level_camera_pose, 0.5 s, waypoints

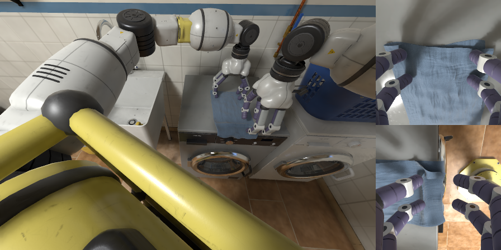R 311 455 382, 0 100 0, -4 0 -100, 60, tips 29 -43 235, 29 43 235, -29 43 235, -29 -43 234. L 265 519 691, 0 100 1, 99 0 -13, 126, tips 29 75 235, 29 -77 235, -29 -71 235, -29 78 235. Camera 1395, 0 78 63, 100 0 0
R578614346500600500496500400060t500500500i500500500m500500500r500500500 L566630423500600501599500487126t500500500i500500500m500500500r500500500

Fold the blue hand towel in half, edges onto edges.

L566631426500600501599500488162t500521500i500481500m500475500r500518500
